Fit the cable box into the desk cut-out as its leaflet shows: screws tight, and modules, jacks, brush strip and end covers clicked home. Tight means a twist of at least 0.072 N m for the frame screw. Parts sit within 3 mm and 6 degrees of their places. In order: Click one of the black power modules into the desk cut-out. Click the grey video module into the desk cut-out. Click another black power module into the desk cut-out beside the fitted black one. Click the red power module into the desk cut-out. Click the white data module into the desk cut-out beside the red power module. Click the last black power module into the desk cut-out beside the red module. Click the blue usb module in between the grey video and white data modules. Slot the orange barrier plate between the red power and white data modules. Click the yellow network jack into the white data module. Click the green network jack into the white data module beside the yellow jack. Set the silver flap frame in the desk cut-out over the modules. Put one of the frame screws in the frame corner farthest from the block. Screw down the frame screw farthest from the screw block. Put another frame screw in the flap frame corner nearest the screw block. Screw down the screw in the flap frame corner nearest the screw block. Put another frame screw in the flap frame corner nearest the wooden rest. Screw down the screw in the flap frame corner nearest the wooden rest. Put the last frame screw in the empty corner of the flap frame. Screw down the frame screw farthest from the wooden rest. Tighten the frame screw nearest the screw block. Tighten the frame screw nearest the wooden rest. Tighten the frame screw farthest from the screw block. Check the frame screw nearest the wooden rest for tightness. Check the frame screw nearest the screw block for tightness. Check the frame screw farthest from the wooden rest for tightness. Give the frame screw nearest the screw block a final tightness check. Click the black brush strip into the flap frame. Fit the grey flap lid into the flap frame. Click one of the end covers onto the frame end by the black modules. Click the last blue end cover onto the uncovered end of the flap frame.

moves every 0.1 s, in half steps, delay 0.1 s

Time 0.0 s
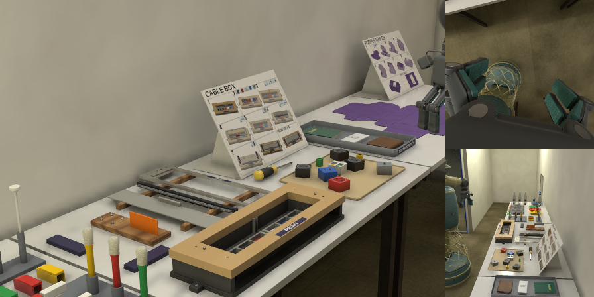C518 R613596569500600501591500542112e731516557

hold
B503500501
B510500503
B520500506
B530500510
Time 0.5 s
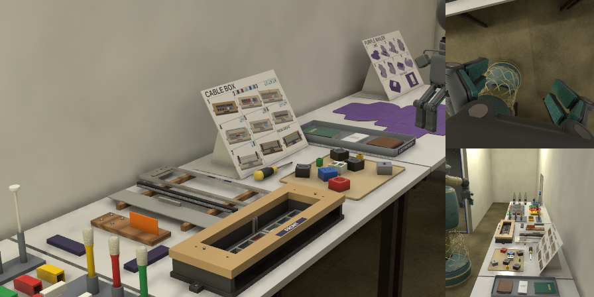C518 R612595571499600501590500543112e730516559

B540500513
B548501515
B554501518
B560501518
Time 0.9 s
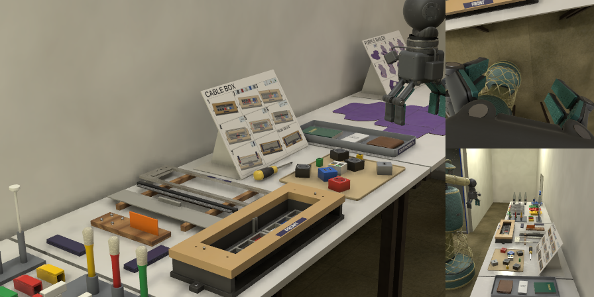C518 R597595587499600501588500547112e718516578

B564501519
R498500501 B565501521
R497500499 B566501521
B566501521
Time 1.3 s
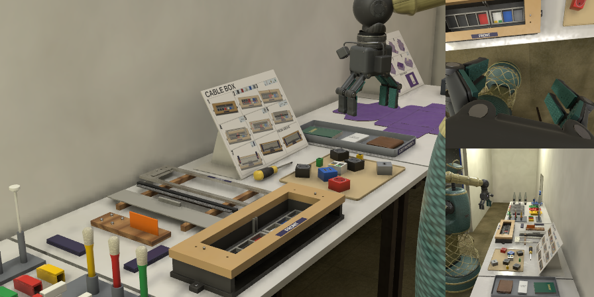C518 R573596612500600501585500552112e691516614

B563501520
B559501518
B553501517
B546501514
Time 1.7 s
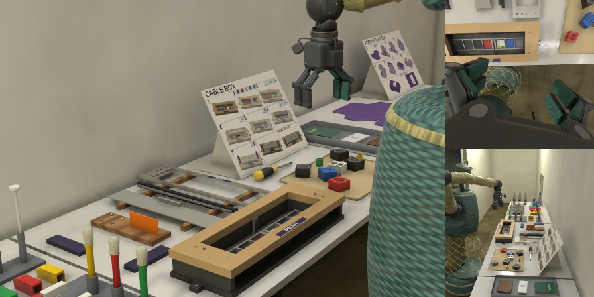C518 R553596629500600500582500557112e674516634

B537501511
B527501508
R502498496 B518500505
hold
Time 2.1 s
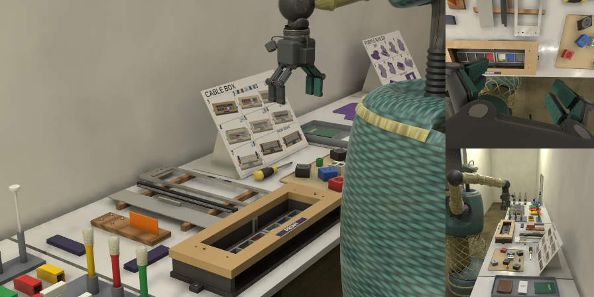C518 R540596639500600500580500560112e659516651

hold
hold
hold
hold
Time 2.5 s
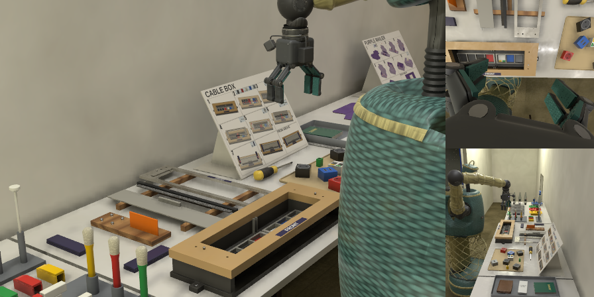C518 R540596640499600501580500560112e658516652

hold
hold
R499502498
R500512500e500512500
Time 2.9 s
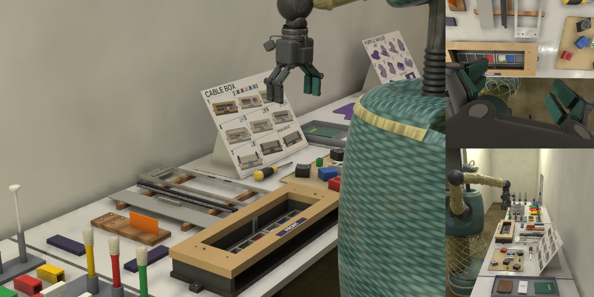C518 R540596640499600501580500560112e658516652

R500526500e500528500
R500538500e500538500
R500548500e498540501
R499548498e498540501
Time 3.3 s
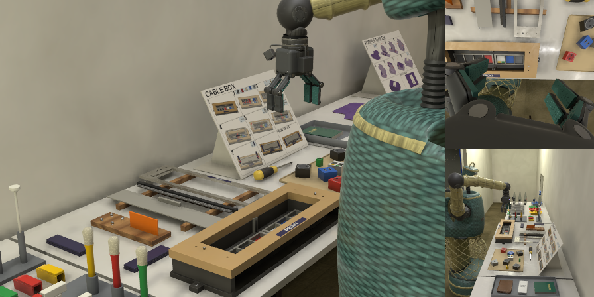C518 R540604640500600501580500560112e658524652

R499544498e498540501
R500536500e500540500
R500538500e500540500
R499540498e500540500
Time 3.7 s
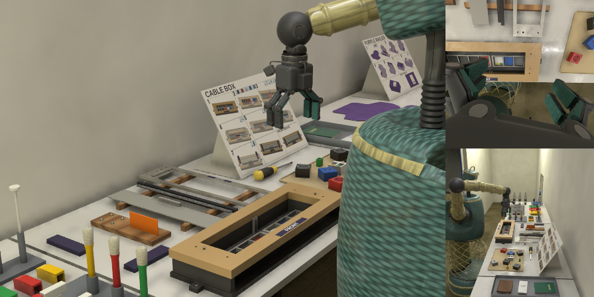C518 R540612640500600501580500560112e658530653

R499538498e500540500
R500536500e500540500
R500538500e500538500
R500538500e500538500
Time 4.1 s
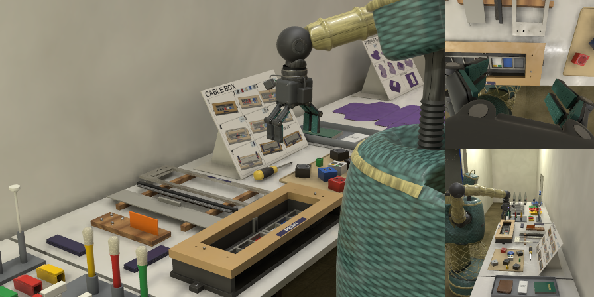C518 R540621640500600501580500560112e658539653

R499534498e501538497
R499524498e502538496
R500512500
R500502500
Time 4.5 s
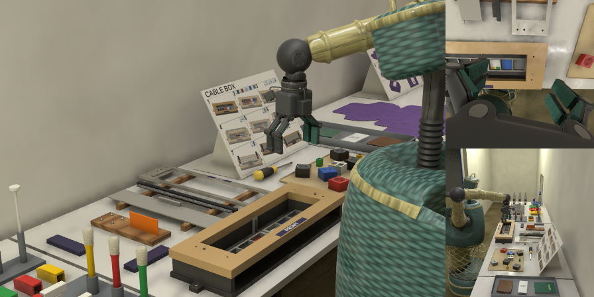C518 R540628640500600500580500560112e658549652

hold
hold
hold
hold
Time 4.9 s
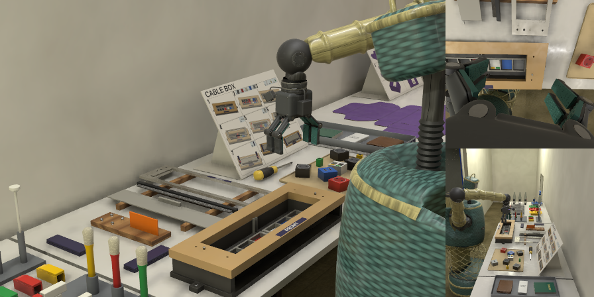C518 R540628640500600501580500560112e658548652

R499500498
R497500495498498501500
R493502493495498503500
R490502488492498505500e503502501
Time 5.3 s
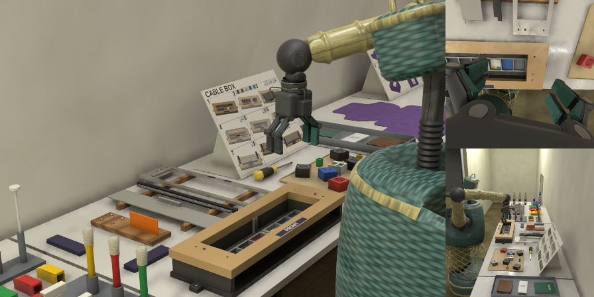C518 R539628639498600499580502560112e658549653

R488502484489496509500e506502498
R484502479486494511500e508504502
R481502474484494512500e508506505
R477500472482492516500e509508506
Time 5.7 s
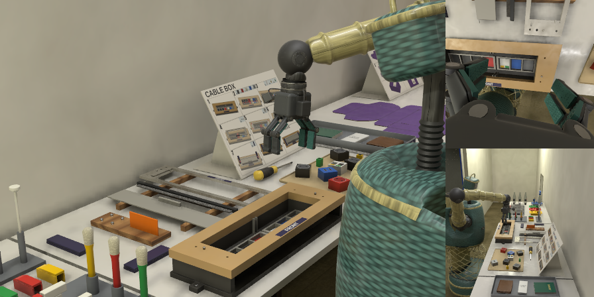C518 R536628634491599489577514563112e659549653

R474494469480492520500e510508505
R471492469479494523500e511510507
R465488468478494526500e511512507
R461484468476494529500e513514509
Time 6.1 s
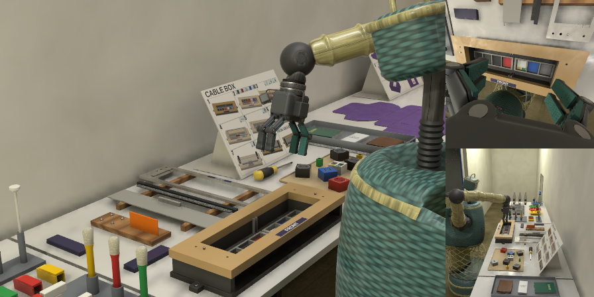C518 R530627627476593472569536563112e661551654

R459478472475496532500e514514508
R456472476476500534500e515514509
R452466480477502536500e515516509
R450460489478506540500e518518510
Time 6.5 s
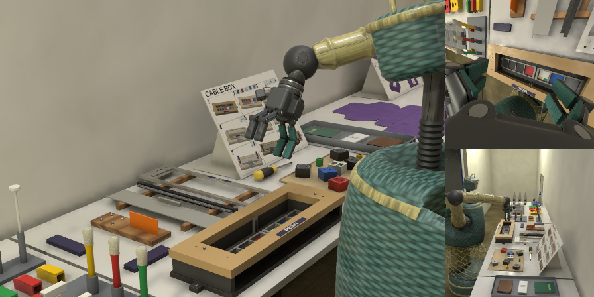C518 R521622622458581458558559556112e663553655

R449456501479510542500e521520511
R451452512482514542500e519520512
R451452524483520541500e519520512
R454450539487524539500e520520509
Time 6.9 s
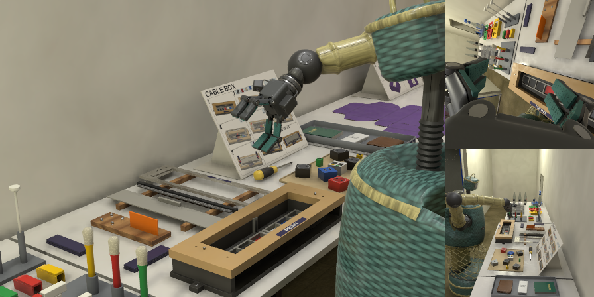C518 R509610623430554453538583540112e667557657

R458454553490530537500e520520509
R463458566491536534500e520518509
R471466575492538529500e519516507
R478478578494540520500e514512503
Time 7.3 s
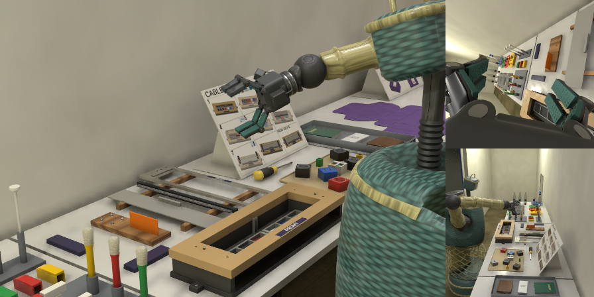C518 R501601637410532469524594526112e671560659

R485486578494542513500e510506501
R493494571493542507500e508500497
R499506562493542500500e503494493
R503516553491540494500e496488490
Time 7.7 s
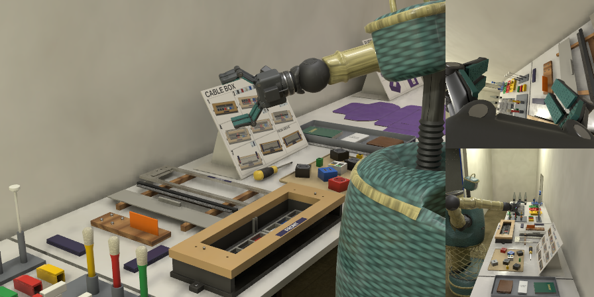C518 R499599651403525493524596515112e672560659

R507522545491536489500e494484487
R513524544489536486500e494482487
R521524548489536483500e494484487
R529526557492538479500e499488491
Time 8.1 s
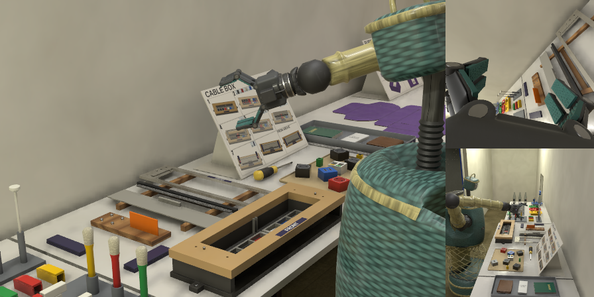C518 R501605663409535520536593498112e671557656

R540526571492542477500e502498496
R553522585491542475500e511508502
R565518589493540474500e517518508
R573516586492536472500e522526512
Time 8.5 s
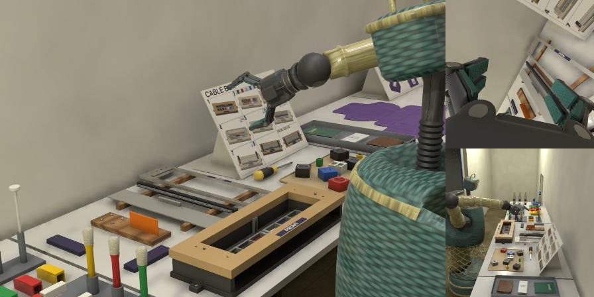C518 R513610681426552542548585479112e674559656

R579516580489532471500e524532516
R584516573488530470500e524532516
R587518563486526471500e526534515
R588520549484520470500e525534513
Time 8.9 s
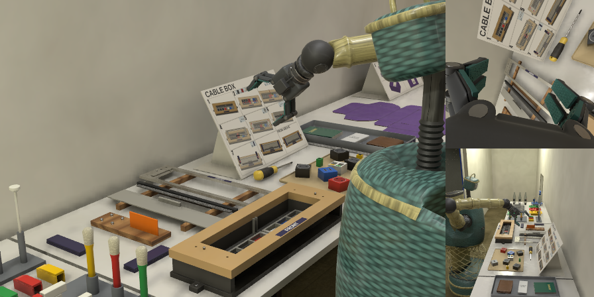C518 R531614697449570550559571461112e680567660

R588520539481516470500e522532512
R585518529479514471500e522532512
R581516520477510472500e521530511
R578514512477506474500e520530509
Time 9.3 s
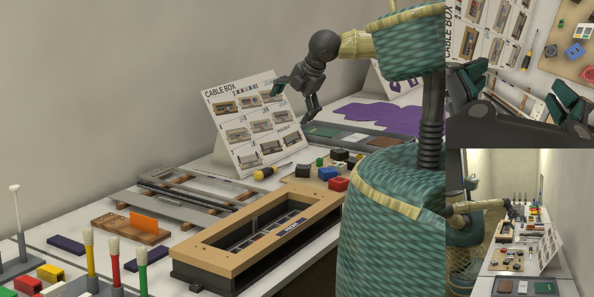C518 R547618704468584543566553447112e684573662

R574512505476504477500e519528507
R568510499474502478500e516526507
R563506495476498480500e515524505
R558504494478496481500e515522505
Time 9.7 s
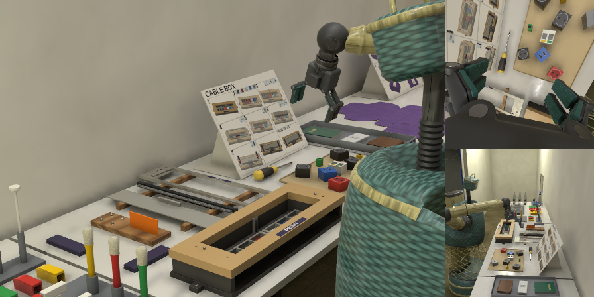C518 R565620704485596525573528438112e690581664

R555502494480498484500e512520504
R548502493480498487500e512518504
R542500492481496488500e509516504
R536498494485496491500e508514502
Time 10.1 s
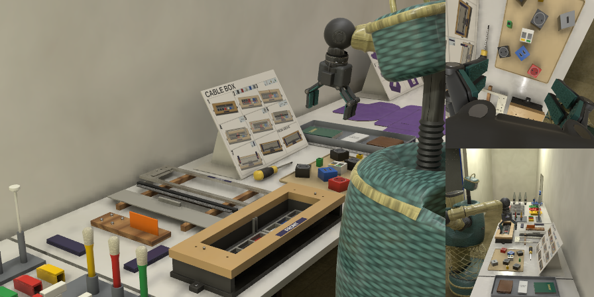C518 R575621703494599512577512437112e692584665

R531498492486496492500e508512502
R526498493489496493500e506510501
R518498495492496495500
R512498497493498497500
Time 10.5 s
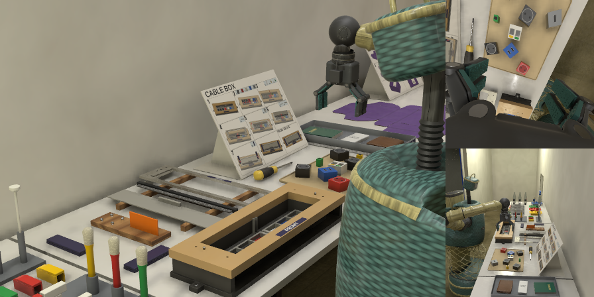C518 R582621702499600502580502440112e695588665

R507498496
R501500497499500498500
hold
hold
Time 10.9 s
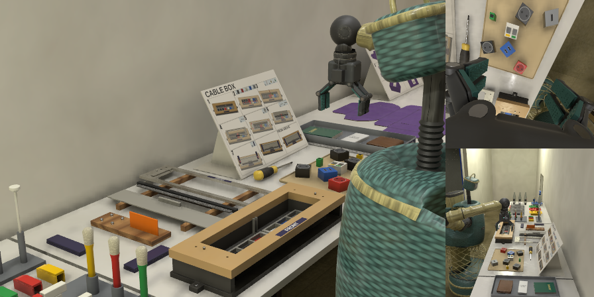C518 R583621701500600500580500440112e695588665

hold
R503512519500504500496
R508528542500510500487
R513546565500514500500
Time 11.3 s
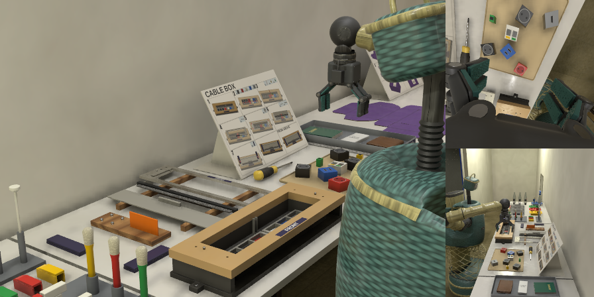C518 R583623704500600500578500438103e695588665

R515554580502518499493
R516558585502520499500
R515558587501520502492
R518560588501522502500
